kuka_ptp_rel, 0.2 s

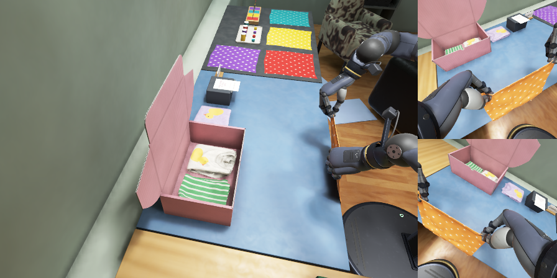R joints 75 42 -66 109 70 -82 63, 527 -102 980, -23 25 -94, 97 10 -21, 0, tips 15 42 124, 22 49 125, 8 51 127, -13 47 121, -28 50 110. L joints 116 45 -123 110 91 -40 68, 524 110 965, -24 -38 -89, -97 11 21, 0, tips 14 -48 122, 22 -53 126, 5 -53 127, -12 -47 121, -28 -49 110. Torso joints 652. Base. Camera 812 648 1588, 14 -66 -73, -98 -19 -1

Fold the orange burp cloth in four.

R: PTP_REL {A1 -0.05, A2 -2.14, A3 -0.27, A4 -5.53, A5 0.44, A6 0.73, A7 -3.33}
L: PTP_REL {A1 -2.75, A2 -1.81, A3 1.44, A4 -5.34, A5 3.74, A6 -0.19, A7 -4.95}
